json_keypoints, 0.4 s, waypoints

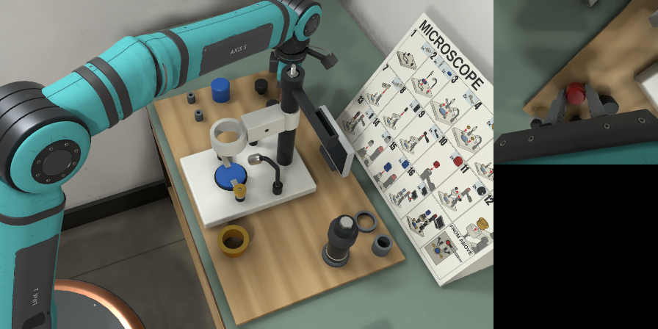R 688 479 29, 0 0 -100, -29 -96 0, 33. Camera 488 -284 864, 8 57 -82, 99 -14 -1
{"arm": {"points": [688.4, 479.0, 149.2, 696.3, 504.3, 29.2, 680.6, 453.5, 29.2]}}

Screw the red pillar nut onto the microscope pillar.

{"arm": {"points": [689.3, 479.3, 167.1, 692.1, 488.8, 47.1, 686.3, 469.3, 47.2]}}
